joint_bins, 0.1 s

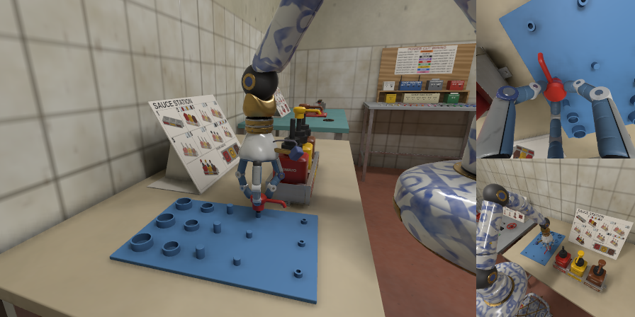R joints -17 40 -22 111 26 34 -63, 495 0 63, 1 0 -100, 75 66 1, 31, tips 0 -24 146, 20 12 146, -20 12 146. Torso joints 568. Base. Camera 346 524 314, 34 -90 -29, -94 -35 -2

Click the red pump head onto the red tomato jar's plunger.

124 118 123 128 121 138 133 30 128 128 128 127 126 127 129 128 127 128 128 128 128
